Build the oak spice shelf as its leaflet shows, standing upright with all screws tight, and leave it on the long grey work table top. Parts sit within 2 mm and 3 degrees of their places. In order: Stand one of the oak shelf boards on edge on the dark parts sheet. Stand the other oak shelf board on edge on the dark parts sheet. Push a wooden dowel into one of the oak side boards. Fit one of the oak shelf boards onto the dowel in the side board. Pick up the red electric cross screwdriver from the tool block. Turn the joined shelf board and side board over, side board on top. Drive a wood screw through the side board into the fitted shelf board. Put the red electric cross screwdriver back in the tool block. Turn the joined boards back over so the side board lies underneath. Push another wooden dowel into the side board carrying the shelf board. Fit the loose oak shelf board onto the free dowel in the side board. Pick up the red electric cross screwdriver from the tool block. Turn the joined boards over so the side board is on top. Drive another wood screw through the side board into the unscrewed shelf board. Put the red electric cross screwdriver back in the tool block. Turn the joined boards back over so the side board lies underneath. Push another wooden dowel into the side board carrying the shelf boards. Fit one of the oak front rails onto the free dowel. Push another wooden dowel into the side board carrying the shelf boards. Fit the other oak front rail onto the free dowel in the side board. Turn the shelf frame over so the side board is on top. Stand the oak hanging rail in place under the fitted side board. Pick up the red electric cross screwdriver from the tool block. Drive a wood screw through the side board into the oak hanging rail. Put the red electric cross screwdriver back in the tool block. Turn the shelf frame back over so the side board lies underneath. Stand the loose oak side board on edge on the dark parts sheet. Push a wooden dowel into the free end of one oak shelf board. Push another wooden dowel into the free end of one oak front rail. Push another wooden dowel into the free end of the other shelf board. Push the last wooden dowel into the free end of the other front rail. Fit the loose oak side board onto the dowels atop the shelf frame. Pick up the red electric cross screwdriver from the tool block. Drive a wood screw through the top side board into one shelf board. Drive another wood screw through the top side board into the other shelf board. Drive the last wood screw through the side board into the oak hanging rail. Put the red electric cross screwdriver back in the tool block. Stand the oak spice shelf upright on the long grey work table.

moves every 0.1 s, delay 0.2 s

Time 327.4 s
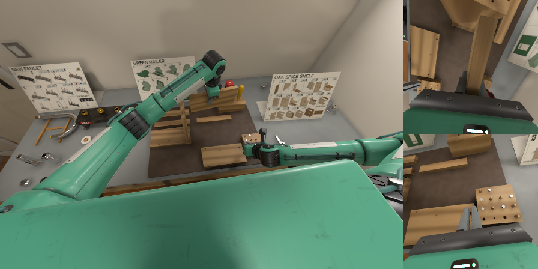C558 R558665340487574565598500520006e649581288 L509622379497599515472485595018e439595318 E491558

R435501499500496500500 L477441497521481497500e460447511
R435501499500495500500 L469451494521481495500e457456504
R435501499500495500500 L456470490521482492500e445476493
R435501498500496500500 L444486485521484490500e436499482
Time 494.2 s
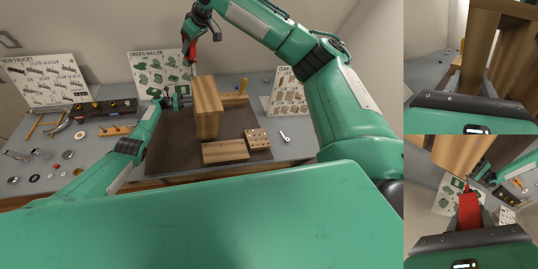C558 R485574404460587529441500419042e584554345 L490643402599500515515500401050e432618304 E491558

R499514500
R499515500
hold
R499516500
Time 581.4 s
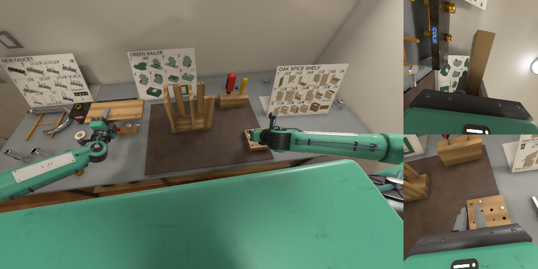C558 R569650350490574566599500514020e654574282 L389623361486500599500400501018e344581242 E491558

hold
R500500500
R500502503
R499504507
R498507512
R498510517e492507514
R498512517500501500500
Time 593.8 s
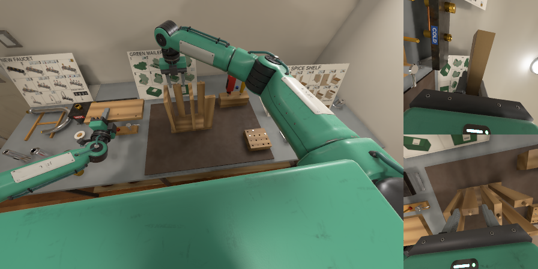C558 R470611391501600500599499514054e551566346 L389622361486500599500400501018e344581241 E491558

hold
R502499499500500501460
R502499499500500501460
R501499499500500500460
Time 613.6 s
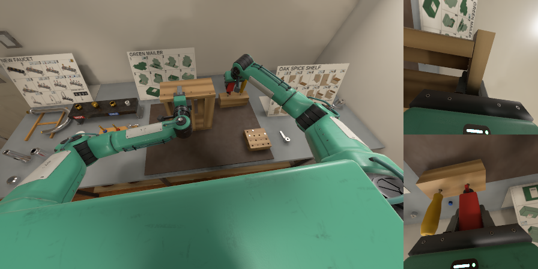C558 R544636427493587550401500486042e605597326 L475606380486500599499400500018e394608298 E491558

R500459498
R500455497500499500500
R502458490500495499500
R504467480499489499500
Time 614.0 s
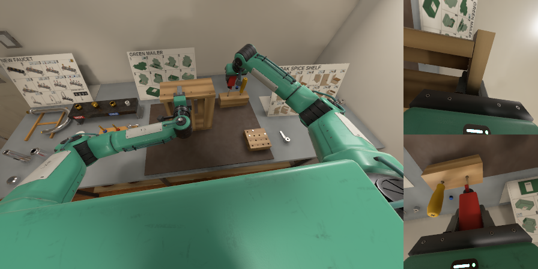C558 R544624427493587549401500486042e606591328 L475606380486500599499400500018e393608298 E491558

R509482462497478498500
R512496446495469498500
R515503437495464498500e544496468
R515504435496462499500e542494466
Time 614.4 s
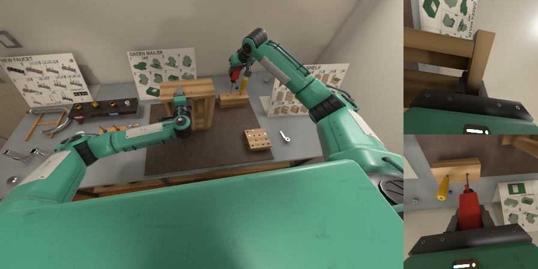C558 R546611419486588546405501469042e614586326 L475606380486500599499400500018e394608298 E491558

R515504434497461500500e540493464
R514504434498462501500
R514503434500462503500
R515503434501462505500
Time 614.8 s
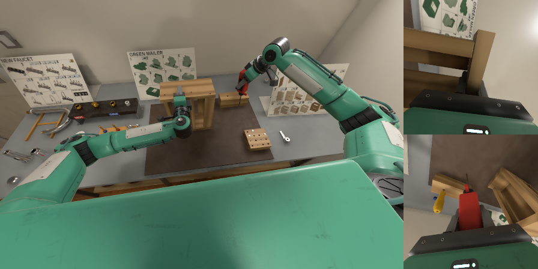C558 R552613393468590528434500425042e632584311 L474606380486500599499400500018e393608298 E491558

R516503433501462505500
R515504437501466505500
R510508456501478504500
R505512477
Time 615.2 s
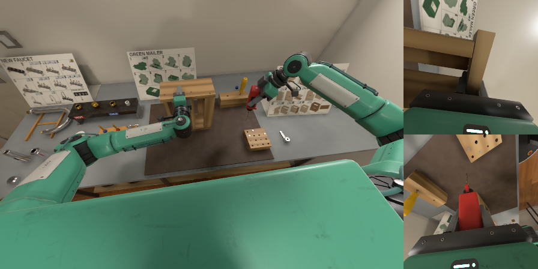C558 R558614365453588507484499401042e647579294 L474606380486500599499400500018e393608298 E491558

R501512491
R500508497
R500503499
hold
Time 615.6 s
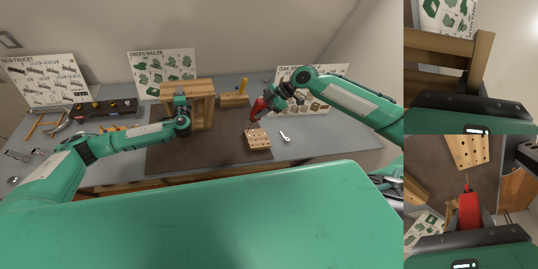C558 R561619354450586499503500400042e652575286 L474606380486500599499400500018e393608298 E491558

hold
R502499496
R504500495
R507501493
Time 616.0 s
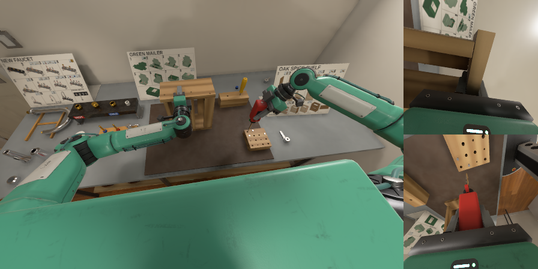C558 R561620354450586499503500400042e652576286 L474606380486500599499400500018e393608298 E491558

R508502492
R507504493
R505506494
R502507496
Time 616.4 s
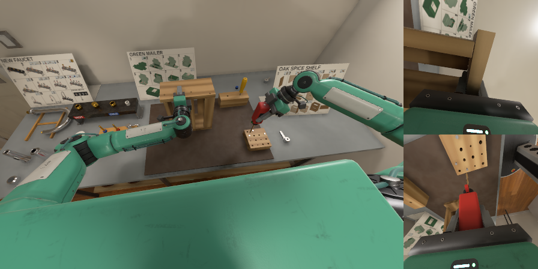C558 R564622351450586499503500400042e654573283 L474606380486500599499400500018e393608298 E491558

R500507498
R500506499
R500504499
R500502499
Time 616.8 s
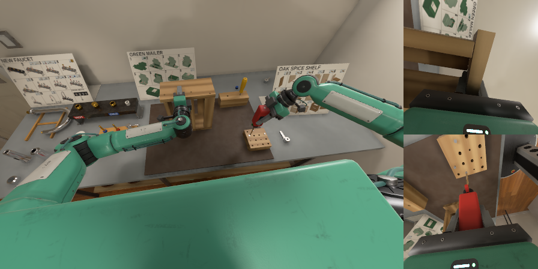C558 R565626350450586498503500400042e654573281 L474606380486500599499400500018e393608298 E491558

R500503498
R500502498500500500500
hold
hold
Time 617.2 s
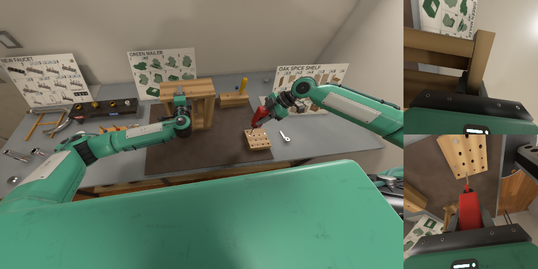C558 R565627351449586499503500400042e654573281 L474606380486500599499400500018e393608299 E491558

R500501499
hold
hold
R500500498
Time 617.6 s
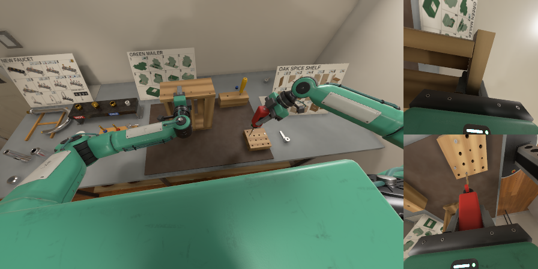C558 R565627351449586499503500400042e654573281 L474606380486500599499400500018e393608299 E491558

R500498498
R500495498
R500490498
R500486498
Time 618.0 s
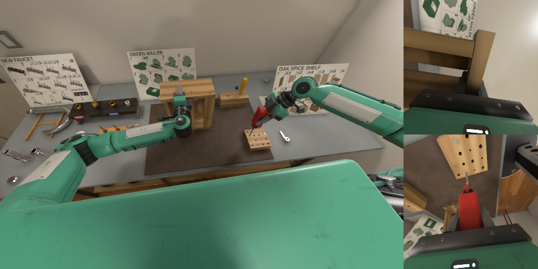C558 R565626351449586499503500400042e654573281 L474606380486500599499400500018e393608299 E491558

R499484499
R499484499
R499482499
R500477498
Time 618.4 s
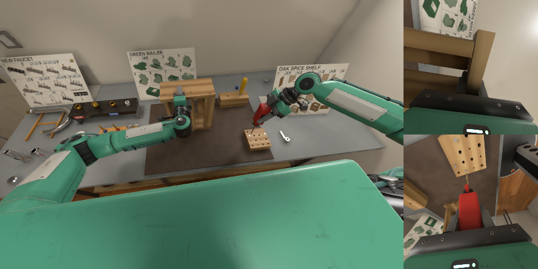C558 R565621351449586499503500400042e654572281 L474606380486500599499400500018e393608298 E491558

R500474498
R499477499
R499484499
R499491499
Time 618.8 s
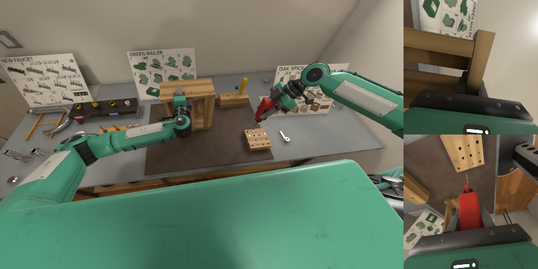C558 R565613350449586499503500400042e655570281 L474606380486500599499400500018e393608298 E491558

R500496498
hold
hold
hold
hold
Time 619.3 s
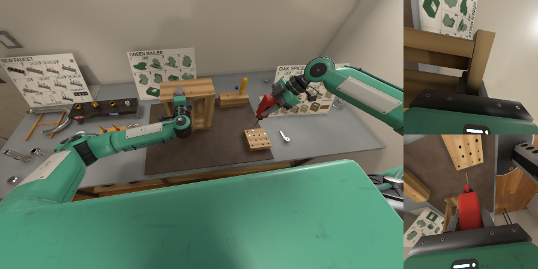C558 R565610350449586499503500400042e655569281 L474606380486500599499400500018e393608298 E491558

R499499499
hold
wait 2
R499504498
R500511498
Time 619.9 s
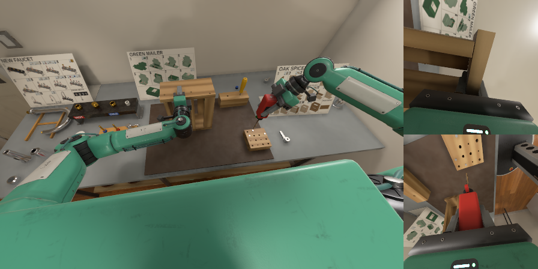C558 R565610350449586499503500400042e655569282 L474606380486500599499400500018e393608298 E491558

R500519498
R500524499e499504501
R500523499
R500517499
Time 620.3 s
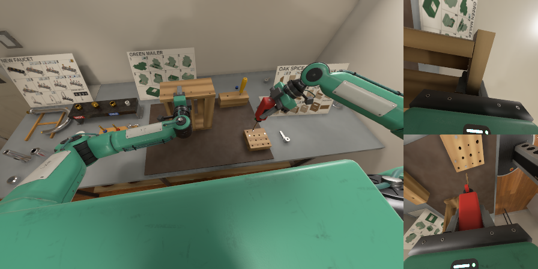C558 R565615350449586499503500400042e655570281 L474606380486500599499400500018e393608298 E491558

R500512498
R500509498
R500506498
R500504498
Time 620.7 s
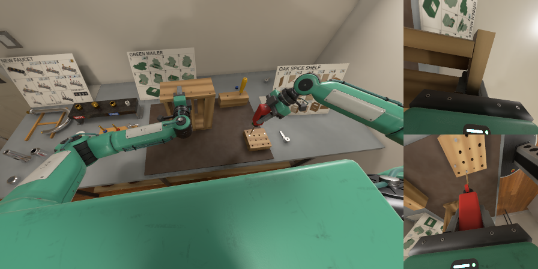C558 R565624351449586499503500400042e654572281 L474606380486500599499400500018e393608298 E491558

R500502499
R500503499
hold
hold
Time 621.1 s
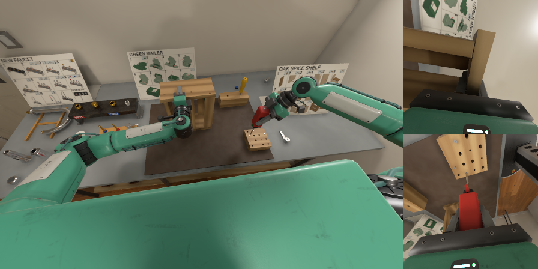C558 R565626351449586499503500400042e654572281 L474606380486500599499400500018e393608298 E491558

hold
R499500498
R499498498
R499495498
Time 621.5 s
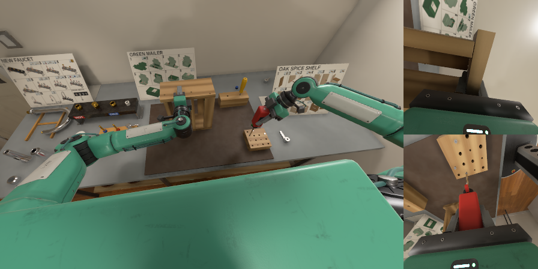C558 R565627351449586499503500400042e654573281 L474606380486500599499400500018e393608299 E491558

R500491499
R500487499
R500485499
R499484498
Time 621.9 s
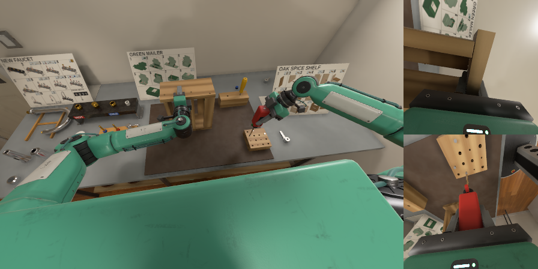C558 R565625350449586499503500400042e654572281 L474606380486500599499400500018e393608298 E491558

R499483498
R499478499
R500475499
R500476499
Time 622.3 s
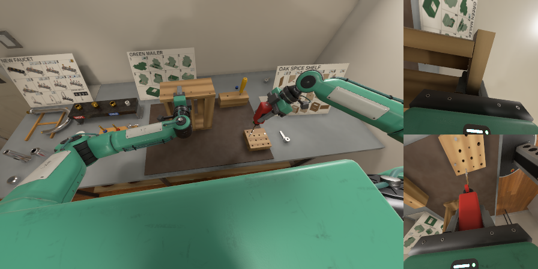C558 R565619350449586499503500400042e655571281 L474606380486500599499400500018e393608298 E491558

R500481499
R499489498
R499495498
hold
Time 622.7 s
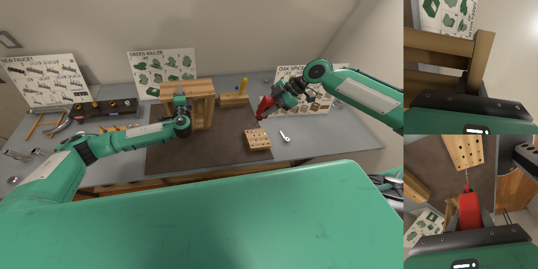C558 R565611351449586499503500400042e655569282 L474606380486500599499400500018e393608298 E491558

hold
R507487500500501500500
R515475501500503500500
R524461503500505499500
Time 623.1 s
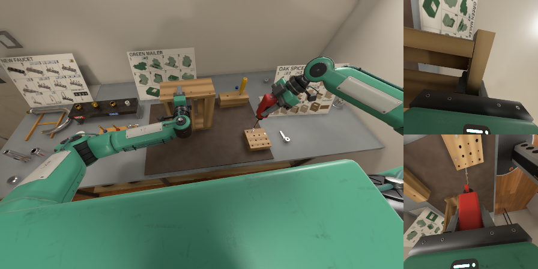C558 R565610350449586499503500400042e655569282 L474606380486500599499400500018e393608298 E491558

R531452504500505499500
R534447505500506499500
R534447504500506499500
R534447504500506499500
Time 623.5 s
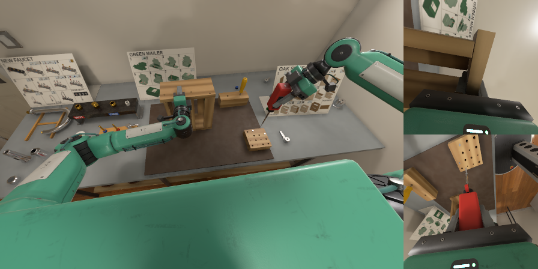C558 R575595352450586501497500400042e657562277 L474606380486500599499400500018e393608298 E491558

R534446505500506500500
R531448505500506500500
R526450504500506499500
R514456504500506499500
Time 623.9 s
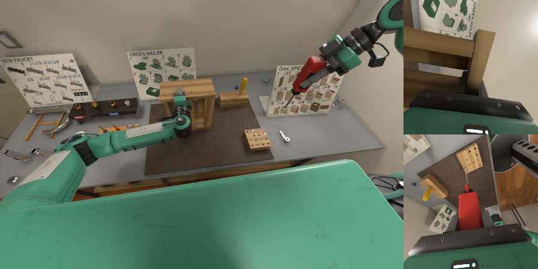C558 R589573355451587506488500401042e658557274 L474606380486500599499400500018e393608298 E491558

R501464505500506499500e492505525
R484473506500506500500e489504530
R470480505500506500500e487507532
R455489505501506500500e482510538
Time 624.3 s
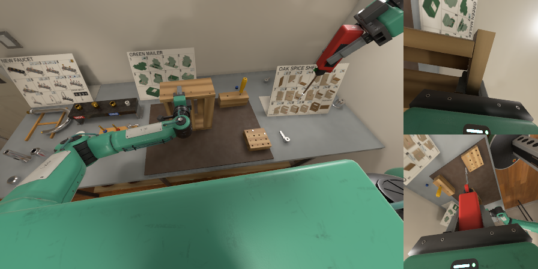C558 R596555357452587510479500402042e656558281 L474606380486500599499400500018e393608298 E491558

R444494504501506500500e480510539
R439497504500506500500
R437497504500507501500
R437498504501506501500
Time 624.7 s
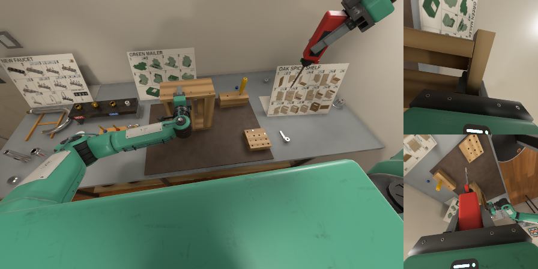C558 R579550360454587515470500405042e649561295 L474606380486500599499400500018e393608298 E491558

R438498504501506501500
R438498504500506501500
R437498504500506500500
R437498504501506500500
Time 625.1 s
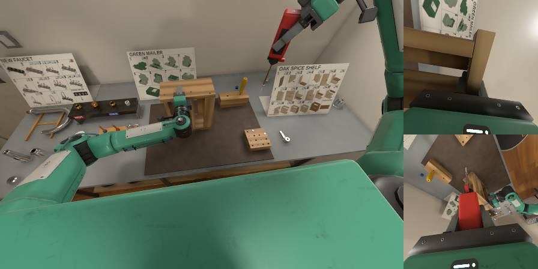C558 R553549362455587519461500408042e637562313 L474606380486500599499400500018e393608298 E491558

R437498504501506501500
R438498504500506501500
R438498504500506501500
R438498504501506501500
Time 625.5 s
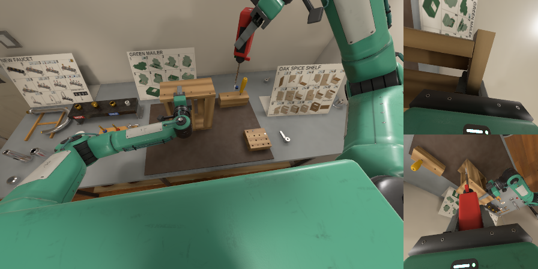C558 R526549365457587524453500412042e618561330 L475606380486500599499400500018e394608298 E491558

R438498504501506500500e448488523
R438498503501506500500e448487519 Le500498501
R438498502501505501500e448488516
R440498501501503501500e448491512
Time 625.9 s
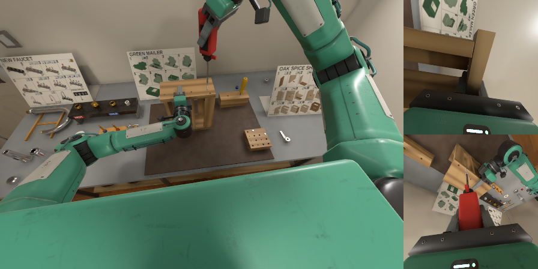C558 R500549367459587528445500417042e596556341 L475605380486500599499400500018e394607298 E491558

R446501501500502501500e451496509
R461505501e466501505
R479510500e483504502
R493510499
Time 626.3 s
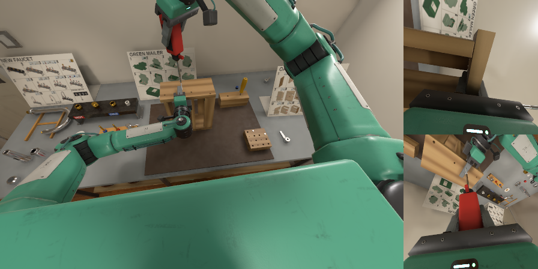C558 R474550368460586530440500420042e574552346 L475606380486500599499400500018e394608298 E491558

R500507499
R502503499
hold
hold
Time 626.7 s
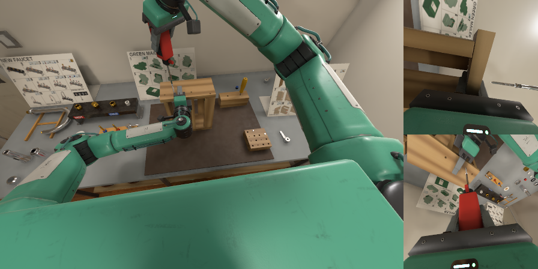C558 R468554368459586530440500420042e570554347 L475606380486500599499400500018e394607298 E491558

hold
hold
hold
R502498498
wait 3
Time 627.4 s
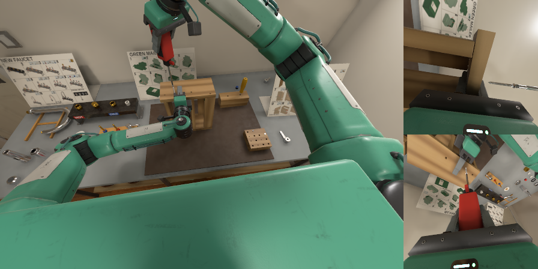C558 R468555369459586530440500420042e570554347 L475606380486500599499400500018e394607298 E491558

hold
R495498499
R488500500501500500500
R480502501
R476503502501500501500
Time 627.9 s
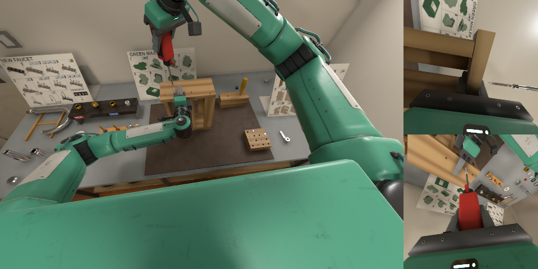C558 R468555369459586530440500420042e570554347 L475606380486500599499400500018e394607298 E491558

R478503502501500501500
R484504500
R492504499
R497504499501500500500
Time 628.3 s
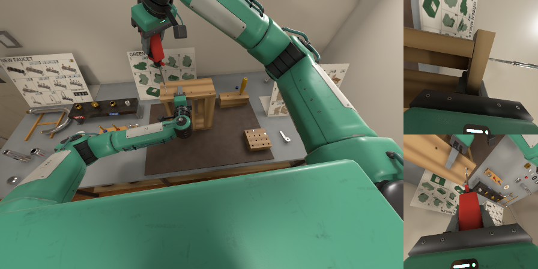C558 R459557370459586531440500420042e562554347 L475606380486500599499400500018e394607298 E491558

R500504499
R501504498
R502504498
hold
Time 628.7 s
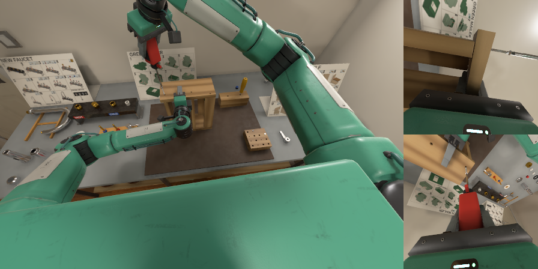C558 R456559370459585532440501420042e560555347 L475606380486500599499400500018e394607298 E491558

R500505499
hold
hold
hold
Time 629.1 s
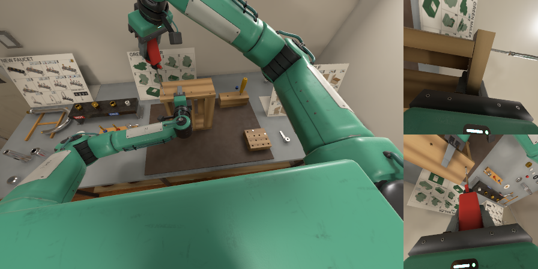C558 R456559371458585532440501420042e561556347 L475606380486500599499400499018e394607299 E491558

R501503499
R501501499
R500498499
R500494499
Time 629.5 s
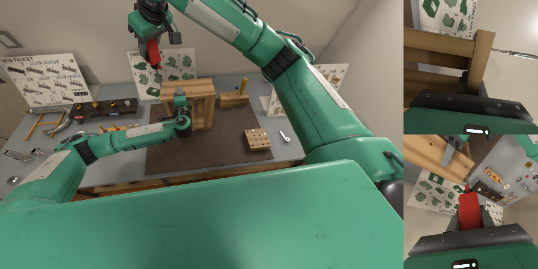C558 R456559370458585532440501420042e561556347 L475606380486500599499400499018e394607299 E491558

R500490498
R501488498
R501490498
R501493498
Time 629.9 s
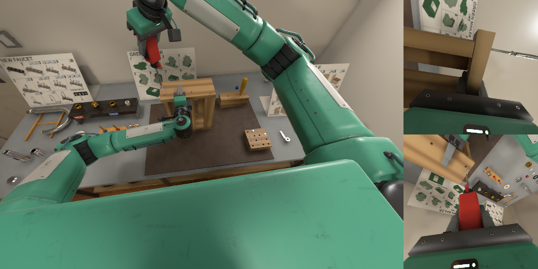C558 R456557370459585532440501420042e560554347 L475606380486500599499400500018e394607298 E491558

hold
hold
hold
R502499498
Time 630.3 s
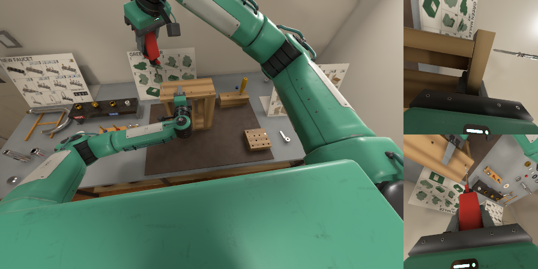C558 R456555370459585532440501420042e559553347 L475606380486500599499400500018e394607298 E491558

R502500497
R502502497500500501500
R501503497
R501504497
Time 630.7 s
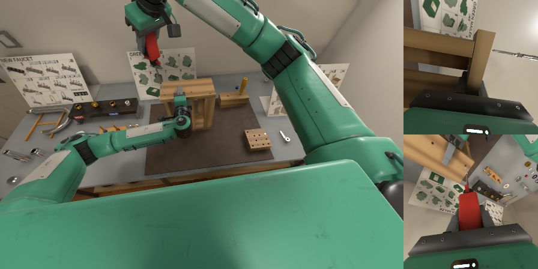C558 R456556370459585532440501420042e560553347 L475606380486500599499400500018e394607298 E491558

R501504498
R501504498
R501503498
R501502498
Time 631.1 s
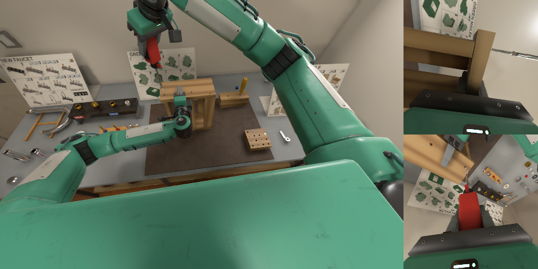C558 R456558370458585532440500420042e561555347 L475606380486500599499400500018e394607298 E491558

R501501498
R500500498
hold
hold
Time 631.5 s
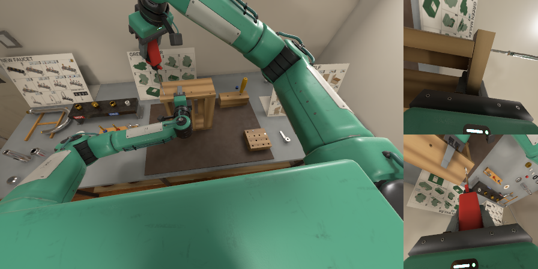C558 R456560370458585532440500420042e561556347 L475606380486500599499400500018e394607298 E491558

R501498498
hold
R501499498
hold
